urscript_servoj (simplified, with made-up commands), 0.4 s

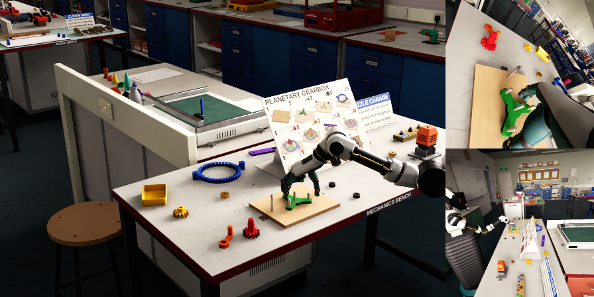R joints 41 -5 73 0 -74 -14, 650 -182 52, 4 -8 -100, 97 24 2, 89, tips 15 -5 124, 24 99 126, 6 99 125, -10 40 66, -22 39 59. Torso joints 418. Base. Camera 455 1433 885, 26 -89 -38, -96 -26 -3
servoj([0.7109, -0.0850, 1.2659, -0.0030, -1.3002, -0.2376])
rq_move(19)
set_thumb([0.015, -0.005, 0.124])
set_index([0.024, 0.099, 0.126])
set_middle([0.006, 0.099, 0.125])
set_ring([-0.010, 0.040, 0.066])
set_little([-0.022, 0.039, 0.059])
set_torso([0.418])
set_base([0.000, 0.000, 0.0000])

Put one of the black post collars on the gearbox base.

servoj([0.7241, -0.0869, 1.2844, -0.0046, -1.3317, -0.2359])
set_thumb([0.015, -0.006, 0.124])
set_little([-0.021, 0.039, 0.060])
